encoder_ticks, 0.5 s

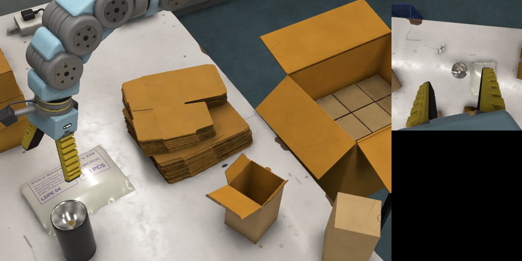R joints -27 21 16 7 17 -26 -12, 850 61 332, 27 5 -96, 19 -98 0, 92. Torso joints 542. Base. Camera 1044 735 1139, -43 -52 -74, -77 63 0
1744,2289,2226,2129,2237,1747,1914,92,542,0,0,2048

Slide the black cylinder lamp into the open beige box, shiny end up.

1760,2287,2215,2130,2230,1748,1918,92,501,0,0,2048
